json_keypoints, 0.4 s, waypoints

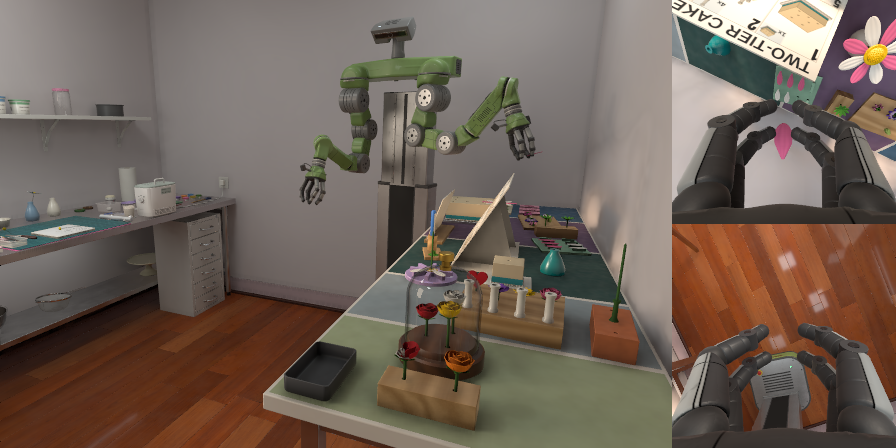R 418 -197 116, 38 0 -93, -20 -98 -8, 31, tips 18 -24 146, 18 23 147, -18 23 147, -18 -23 147. L 193 611 334, 10 35 -93, -84 -48 -27, 16, tips 18 16 146, 18 -16 146, -18 -17 147, -18 17 147. Base. Camera 1915 965 437, -80 -55 -22, -57 82 1
{"right": {"points": [372.9, -197.3, 227.1, 423.0, -172.4, 117.9, 413.0, -222.5, 113.9], "thumb": [18.4, -23.8, 146.3], "index": [18.4, 23.4, 146.7], "middle": [-18.4, 23.4, 146.7], "ring": [-18.4, -23.4, 146.7]}, "left": {"points": [181.4, 568.6, 446.2, 178.4, 602.0, 329.5, 208.3, 619.1, 339.2], "thumb": [18.4, 16.2, 146.4], "index": [18.4, -15.6, 146.1], "middle": [-18.4, -16.9, 147.3], "ring": [-18.4, 16.6, 146.8]}, "base": [0.0, 0.0, 0.000]}

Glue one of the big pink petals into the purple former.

{"right": {"points": [374.6, -197.2, 226.6, 424.5, -172.0, 117.3, 414.3, -222.6, 113.3], "thumb": [18.4, -23.7, 146.3], "index": [18.4, 24.4, 146.9], "middle": [-18.4, 24.4, 146.9], "ring": [-18.4, -24.4, 146.9]}, "left": {"points": [183.4, 568.7, 446.3, 180.4, 602.2, 329.8, 210.1, 619.2, 339.3], "thumb": [18.4, 15.7, 146.3], "index": [18.4, -15.5, 146.1], "middle": [-18.4, -6.9, 143.3], "ring": [-18.4, 6.6, 142.8]}, "base": [89.2, -18.8, -0.042]}
